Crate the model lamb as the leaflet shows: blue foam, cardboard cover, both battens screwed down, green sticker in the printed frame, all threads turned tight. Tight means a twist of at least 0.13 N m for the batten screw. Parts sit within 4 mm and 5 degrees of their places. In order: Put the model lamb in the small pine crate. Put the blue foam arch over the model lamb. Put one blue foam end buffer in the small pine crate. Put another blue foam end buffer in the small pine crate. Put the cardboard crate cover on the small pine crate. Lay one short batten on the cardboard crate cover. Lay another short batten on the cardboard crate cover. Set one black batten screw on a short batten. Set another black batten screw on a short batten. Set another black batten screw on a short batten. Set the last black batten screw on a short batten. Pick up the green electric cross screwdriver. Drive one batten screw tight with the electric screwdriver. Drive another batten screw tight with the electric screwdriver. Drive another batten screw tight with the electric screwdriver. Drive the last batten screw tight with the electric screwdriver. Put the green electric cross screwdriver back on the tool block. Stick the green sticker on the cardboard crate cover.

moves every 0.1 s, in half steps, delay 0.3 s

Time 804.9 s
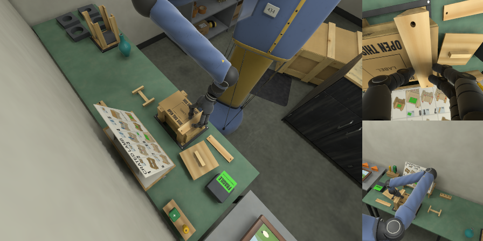C565 R533713353464588469546488412036t500470677i515531678m485525677e478586419

Ri500494498
Rt500503499i500495499
Rt500501500i500498500
Rt500499500i500501500m500501500
Rt500498500i500502500m500502500
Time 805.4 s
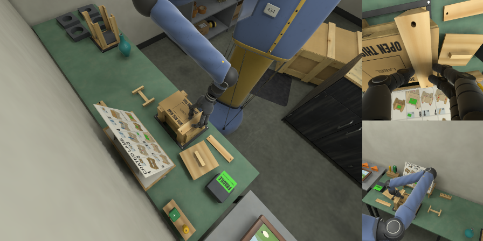C565 R533713353464588469546488412036t500470677i515531679m485525677e479585418

Rt500497500i500503500m500504500
Rt500496500i500504500m500505500
Rt500491500i500507500m500511501
Ri500505499m500510501
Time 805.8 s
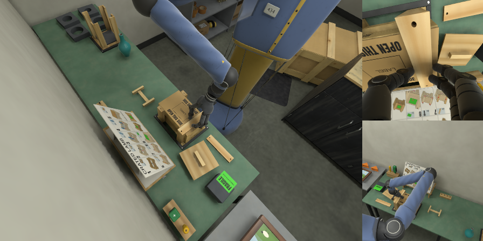C565 R533713353464588469546488412038t500468677i515533679m485526677e479585418

Rt500495500m500508501
hold
Rm500502500
hold
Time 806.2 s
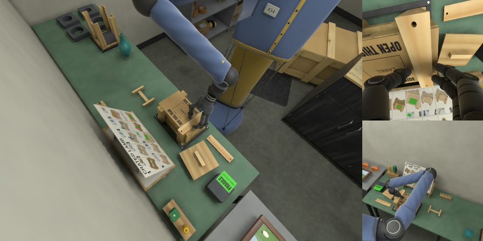C565 R533713353464588469546488412054t500461677i515539679m485535678e479585418

hold
R503476500t500498500i500502500m500503500e504468499
R506450500500502500500e508428500
R514422494497506494500m500502500e503426511
R527418490494512486500e489448528
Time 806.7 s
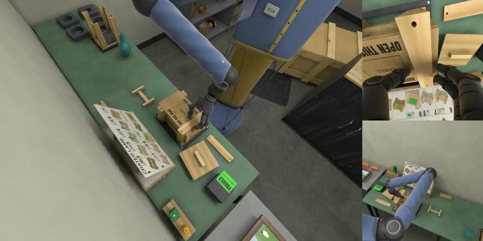C565 R533713353464588469546488412057t500459677i515540678m485539678e479585418

R545448474488522472500e482486530
R563492464483532463500e475542526
R573518457477536458500e468576530
R579528454473538454500e466588534
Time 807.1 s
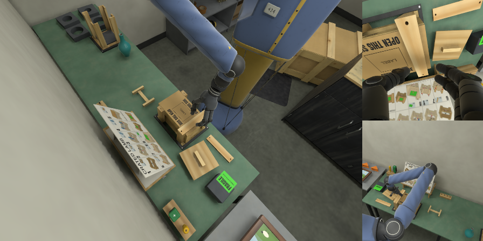C565 R537698351468589468539482410061t500458677i515541678m485541678e480570420

R580532455476538451500e469590534
R583532455483538446500e473586533
R583538455497538443500e483588523
R580548453509538442500e494586509
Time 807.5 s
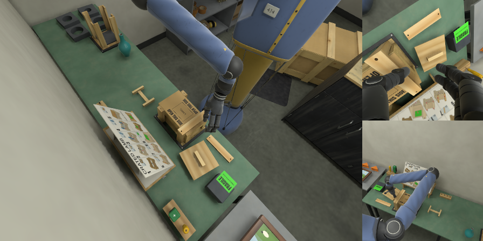C565 R552702342487591460505460408061t500457677i515541678m485541678e476581423

R576562454515536445500e501590501
R570574457514534452500e510602498
R559588468511528460500e510606504
R545594477505522469500e510600510
